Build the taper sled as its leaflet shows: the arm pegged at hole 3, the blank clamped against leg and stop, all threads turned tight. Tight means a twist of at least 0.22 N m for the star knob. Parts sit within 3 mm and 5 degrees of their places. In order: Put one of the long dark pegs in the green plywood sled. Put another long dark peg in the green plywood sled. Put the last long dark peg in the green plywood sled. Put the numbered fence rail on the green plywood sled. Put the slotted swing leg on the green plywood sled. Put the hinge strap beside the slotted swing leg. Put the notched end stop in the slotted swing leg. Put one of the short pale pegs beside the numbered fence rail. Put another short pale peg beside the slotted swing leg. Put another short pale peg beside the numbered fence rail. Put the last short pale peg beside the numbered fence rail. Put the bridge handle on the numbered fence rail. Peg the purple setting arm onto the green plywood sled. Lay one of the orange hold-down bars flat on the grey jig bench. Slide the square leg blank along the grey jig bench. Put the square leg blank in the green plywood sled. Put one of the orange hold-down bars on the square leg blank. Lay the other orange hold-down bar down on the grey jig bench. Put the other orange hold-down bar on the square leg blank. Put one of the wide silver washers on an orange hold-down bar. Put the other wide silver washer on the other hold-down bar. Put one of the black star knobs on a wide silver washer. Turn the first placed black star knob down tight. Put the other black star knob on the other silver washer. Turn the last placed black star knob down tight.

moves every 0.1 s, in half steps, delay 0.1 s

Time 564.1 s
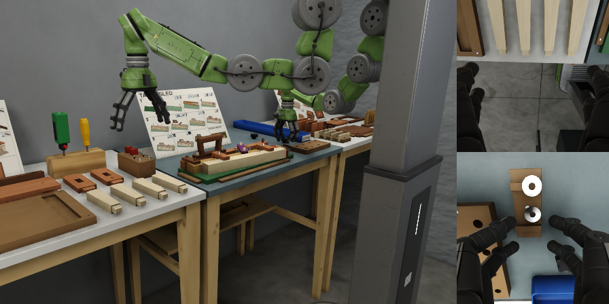C516 R570597664500600500431500572038t519473646i518527647m482527647r482473646e610543598 L443546497500600500572500569126t518574647i518426647m482426647r482574647e515511496

R502522499t500502500i500497500m500498500r500502500
R502522499t500504500i500493499m500493499r500506499
R502516499t500513496i500482494m500482494r500518494
Rt500502500i500496500m500497500r500503500
Rt500496501i500506502m500506502r500494502
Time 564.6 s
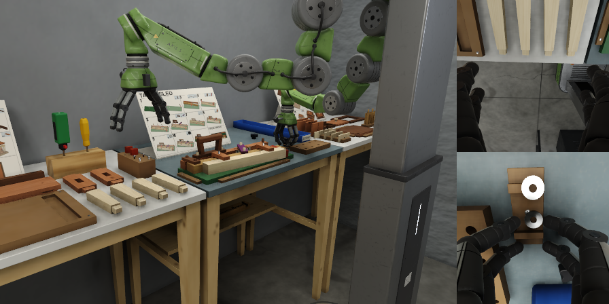C516 R571602663500600499431501572026t519478646i518520646m482520646r482479645e610544598 L443546497500600500572500569126t518574647i518426647m482426647r482574647e515511496

Rt500492503r500489504
Ri500509502
Rt500501501i500499501m500499501r500500501
Rt500505500i500495500m500495500r500505500
Rt500506500
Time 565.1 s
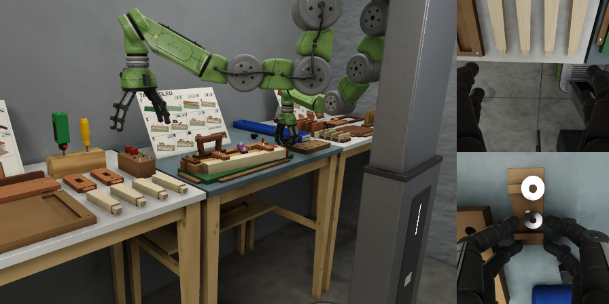C516 R570602663500600500431500572029t519477647i518522647m482522646r482478646e610544597 L443546497500600500572500569126t518574647i518426647m482426647r482574647e515511496

Rt500506500i500494500m500494500r500505500
Rt500505500i500495500m500495500r500505500
Rt500505500i500495500m500495500r500505500
Rt500506500i500494500m500495500r500505500
Rt500506500i500494500m500495500r500505500
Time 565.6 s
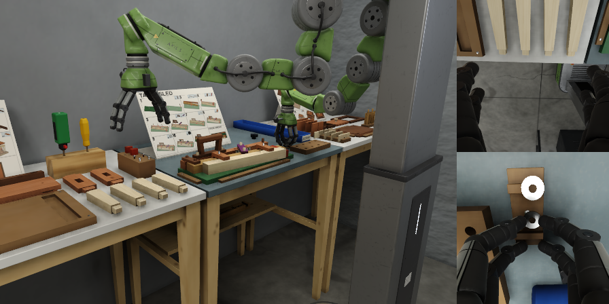C516 R570602663500600500431500572012t519486647i518514647m482514647r482485647e610544598 L443546497500600500572500569126t518574647i518426647m482426647r482574647e515511496

Rt500506500i500494500m500495500r500505500
R502502499t500501499i500499499m500495500r500505500
Rm500495500r500505500
Rt500505498i500494498m500498499r500502499
Rt500510497i500487496m500492496r500508496
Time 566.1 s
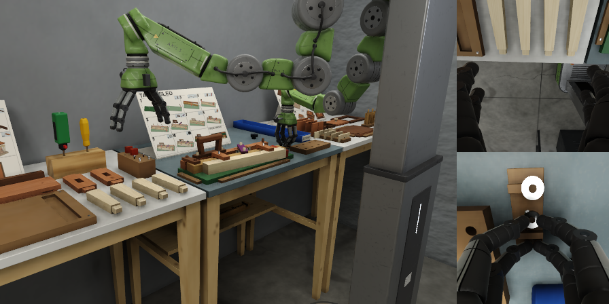C516 R570602663500600500431500572008t519489647i518513647m482507647r482492647e610544598 L443546497500600500572500569126t518574647i518426647m482426647r482574647e515511496

Rt500514494i500481492m500486492r500514492
Rt500517493i500477490m500483491r500516492
Ri500477489r500516492
hold
Rm500485492
R502500499
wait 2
R502482501
